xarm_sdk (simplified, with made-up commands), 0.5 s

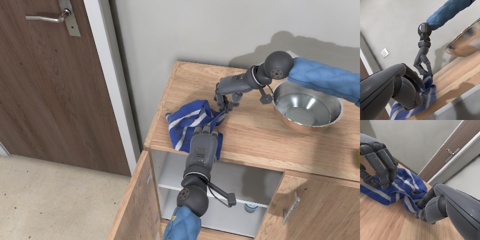R 563 -506 838, 7 1 -100, 98 18 7, 0, tips 16 41 124, 24 52 125, 6 50 125, -13 47 121. L 547 -378 826, 26 -68 -68, -25 63 -73, 15, tips 17 -31 124, 25 -63 125, 6 -62 124, -14 -63 121. Camera 339 95 1513, 36 -55 -75, -85 -52 -2
right.set_servo_cartesian([563.4, -506.3, 838.1, 176.1, 0.1, 100.7])
right.set_gripper_position(0)
right.move_thumb(15.9, 41.3, 123.7)
right.move_index(23.9, 51.9, 125.4)
right.move_middle(5.6, 49.6, 125.0)
right.move_ring(-12.6, 47.3, 121.4)
left.set_servo_cartesian([547.4, -378.3, 825.9, -132.8, -0.1, -158.8])
left.set_gripper_position(136)
left.move_thumb(17.0, -30.6, 123.5)
left.move_index(24.9, -62.6, 125.0)
left.move_middle(5.6, -62.4, 124.4)
left.move_ring(-14.0, -63.4, 121.2)

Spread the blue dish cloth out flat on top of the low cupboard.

right.set_servo_cartesian([587.3, -552.1, 832.6, 172.7, 0.3, 104.7])
right.set_gripper_position(4)
right.move_thumb(21.7, 75.1, 106.7)
right.move_index(21.9, 28.8, 114.3)
right.move_middle(5.6, 39.1, 119.5)
right.move_ring(-13.0, 47.2, 121.4)
left.set_servo_cartesian([547.7, -378.0, 823.1, -133.0, -0.1, -158.7])
left.set_gripper_position(222)
left.move_thumb(16.7, -21.0, 124.9)
left.move_index(24.5, -62.8, 125.0)
left.move_middle(5.6, -62.6, 124.5)
left.move_ring(-14.4, -63.5, 121.2)
